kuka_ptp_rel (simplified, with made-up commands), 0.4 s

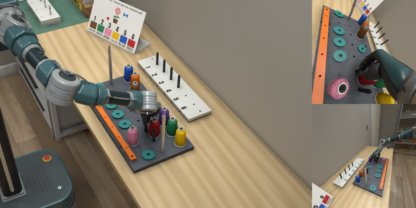R joints 60 80 -86 77 132 -53 -83, 457 -446 876, -1 0 -100, 55 83 0, 5, tips 15 34 125, 24 54 126, 6 55 126, -10 40 66, -22 39 60. Torso joints 749. Base. Camera -129 -1621 2140, 35 66 -67, 89 -45 2

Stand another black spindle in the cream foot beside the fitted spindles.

PTP_REL {A1 1.44, A2 1.24, A3 0.88, A4 2.18, A5 -1.90, A6 -0.85, A7 3.27}
GRIP(0.0)
SET_thumb({thumb_x -0.1, thumb_y 3.9, thumb_z -1.4})
SET_index({index_x -0.1, index_y -2.2, index_z -0.7})
SET_middle({middle_x 0.2, middle_y -0.8, middle_z -0.8})
SET_ring({ring_x 0.1, ring_y -0.1, ring_z -3.2})
SET_little({little_x 0.4, little_y 0.2, little_z -2.6})
